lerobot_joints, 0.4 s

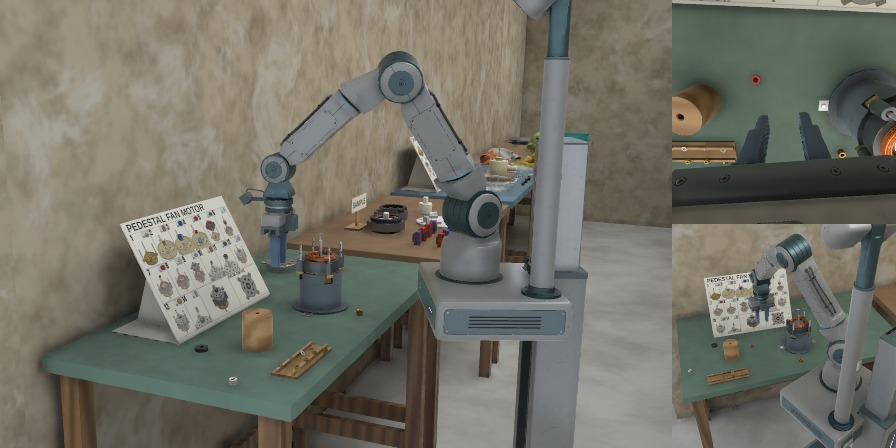R joints -30 29 -34 111 21 46 3, 527 23 981, 1 -1 -100, -31 -95 0, 32. Torso joints 549. Base. Camera 418 1822 1450, -2 -98 -21, -100 1 1
{"j1.pos": -29.9, "j2.pos": 28.7, "j3.pos": -33.8, "j4.pos": 110.7, "j5.pos": 21.1, "j6.pos": 46.5, "j7.pos": 2.5, "grip.pos": 29, "t1.pos": 549.0, "forward.pos": 0.0, "left.pos": 0.0, "turn_left.pos": 0.0}

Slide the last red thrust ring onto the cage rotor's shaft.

{"j1.pos": -28.0, "j2.pos": 41.2, "j3.pos": -26.9, "j4.pos": 105.6, "j5.pos": 28.1, "j6.pos": 39.4, "j7.pos": 1.1, "grip.pos": 29, "t1.pos": 548.9, "forward.pos": -0.1, "left.pos": 0.0, "turn_left.pos": 0.0}
